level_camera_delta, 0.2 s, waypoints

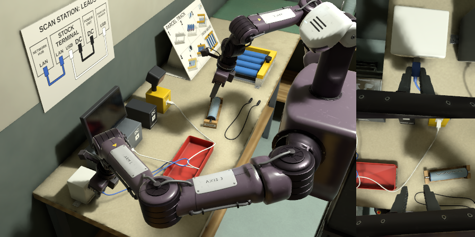R 140 802 1155, -25 97 7, 28 0 96, 31. L -261 966 805, -30 94 15, 44 0 90, 15. Base. Camera 1015, 0 63 78, 100 0 0

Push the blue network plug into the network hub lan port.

R500500500 L494500503500500500485
